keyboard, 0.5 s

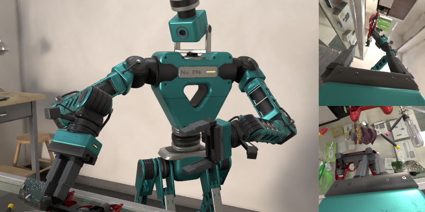R -206 284 640, -30 78 -55, -88 -1 48, 22. L 71 248 799, -85 17 -50, -10 -98 -16, 94. Camera 331, 0 17 99, 100 -1 0

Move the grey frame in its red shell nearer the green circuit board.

R> a1 f6 s1 z18
